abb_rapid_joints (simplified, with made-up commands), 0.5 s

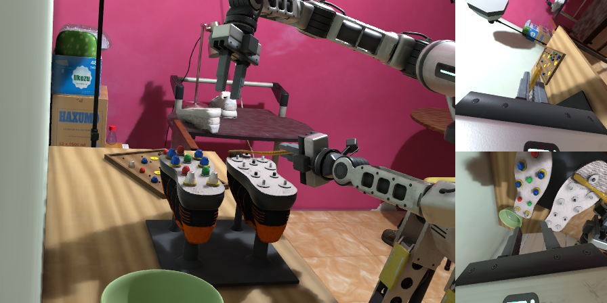R joints 104 16 -96 55 -65 72 -86, 605 -31 1135, 18 43 -88, -79 -47 -39, 40. L joints 48 31 -79 104 -136 2 -71, 431 -100 990, 34 -94 -9, -21 2 -98, 8. Torso joints 460. Base. Camera 920 1096 1350, -27 -92 -28, -96 24 12
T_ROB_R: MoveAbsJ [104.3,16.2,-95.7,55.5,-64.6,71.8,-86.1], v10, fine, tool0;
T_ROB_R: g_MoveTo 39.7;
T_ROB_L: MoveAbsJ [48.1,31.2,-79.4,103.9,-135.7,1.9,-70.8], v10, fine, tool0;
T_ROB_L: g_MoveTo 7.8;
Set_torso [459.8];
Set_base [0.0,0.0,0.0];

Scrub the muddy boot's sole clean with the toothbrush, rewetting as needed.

T_ROB_L: MoveAbsJ [50.0,30.9,-81.1,102.2,-133.2,0.4,-71.4], v20, fine, tool0;
T_ROB_L: g_MoveTo 0.0;
Set_base [0.1,0.0,0.0];
